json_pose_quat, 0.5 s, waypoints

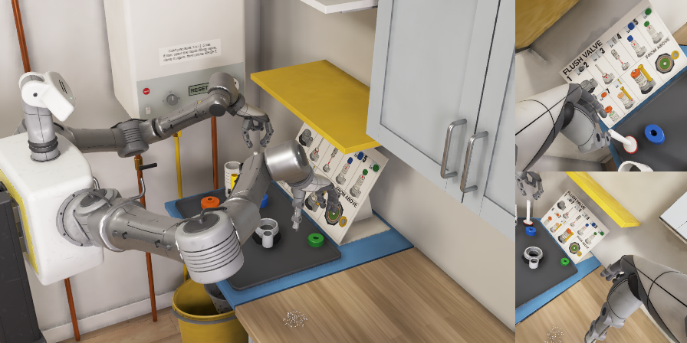R 549 -388 302, 0 0 -100, 98 19 0, 104, tips 9 -10 133, 25 112 135, 7 113 135, -11 113 131. L 771 153 193, 0 0 -100, -97 26 0, 27, tips 15 -30 133, 25 -74 135, 6 -74 135, -11 -44 71. Base. Camera -330 -1412 1224, 50 70 -51, 82 -58 0
{"right": {"position": [0.549, -0.388, 0.302], "rotation": [0.000, -0.637, -0.771, 0.000], "gripper": 0.104, "thumb": [0.009, -0.010, 0.133], "index": [0.025, 0.112, 0.135], "middle": [0.007, 0.113, 0.135], "ring": [-0.011, 0.113, 0.131]}, "left": {"position": [0.771, 0.153, 0.193], "rotation": [0.001, 0.608, -0.794, 0.001], "gripper": 0.027, "thumb": [0.015, -0.030, 0.133], "index": [0.025, -0.074, 0.135], "middle": [0.006, -0.074, 0.135], "ring": [-0.011, -0.044, 0.071]}, "base": [0.000, 0.000, 0.000]}

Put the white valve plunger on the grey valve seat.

{"right": {"position": [0.549, -0.389, 0.302]}, "left": {"position": [0.770, 0.153, 0.194], "gripper": 0.034, "thumb": [0.015, -0.026, 0.134], "index": [0.025, -0.076, 0.135], "middle": [0.006, -0.076, 0.135]}}
